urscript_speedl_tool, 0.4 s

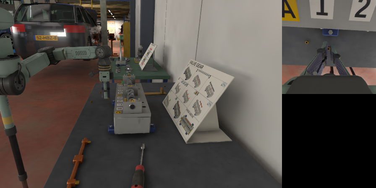R -195 362 1007, 1 100 0, 14 0 -99, 6. Base. Camera 418, 1 33 94, 100 -2 0

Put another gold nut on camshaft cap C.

speedl(in_tool([0.033, 0.089, -0.213, 0.00, 0.00, -1.21]), a=5)
rq_move(255)
set_base([0.000, 0.000, 0.000])
